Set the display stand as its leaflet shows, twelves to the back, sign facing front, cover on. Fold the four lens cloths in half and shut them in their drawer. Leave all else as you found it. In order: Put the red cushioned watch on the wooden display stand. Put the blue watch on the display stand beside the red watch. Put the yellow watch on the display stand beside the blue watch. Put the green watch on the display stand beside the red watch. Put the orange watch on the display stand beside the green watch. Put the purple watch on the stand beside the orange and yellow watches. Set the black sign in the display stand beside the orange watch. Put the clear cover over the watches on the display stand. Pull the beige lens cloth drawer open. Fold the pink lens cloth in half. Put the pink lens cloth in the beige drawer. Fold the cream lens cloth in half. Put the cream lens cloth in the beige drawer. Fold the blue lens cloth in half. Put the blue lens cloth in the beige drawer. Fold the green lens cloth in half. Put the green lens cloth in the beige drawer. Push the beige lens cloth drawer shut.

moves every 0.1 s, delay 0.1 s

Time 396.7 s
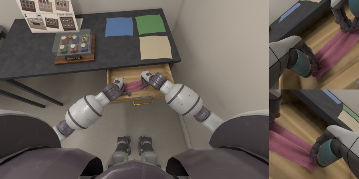C566 R523697352500600501468500595000t521551651i530568654m506565652e620640253 L477697338500600500501500400000t522447650i529430654m506433652e392643232 E500566

R500505500 L500505500501500500500
hold
hold
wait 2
R500499500 L500499500
R500495499 L499496501
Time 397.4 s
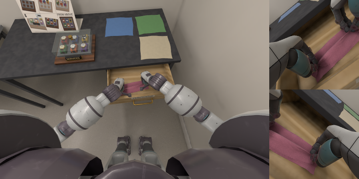C566 R523699352500600501468499595000t521551651i530568654m506565652e620640253 L477699338500600501501501400000t522447650i529430654m506433652e393643231 E500566

R501487498500501500500e505496502 L499487502
R501479497 L499479504499499500500
R501473497 L499474505
R501472496 L499473505e496497512
R501470497500501500500 L498470506e496497513
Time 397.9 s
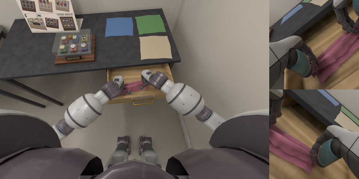C566 R523691351500600501469499595000t521551651i530568654m506565652e622639254 L476691340500600501502501400000t522447650i529430654m506433652e392642234 E500566

R500470497 L498469506500499500500e498498513
R499469497 L498469506e499498514
R499465500499500500500 L499466506
R498462503 L498463506499500500500
R498460505 L498461506
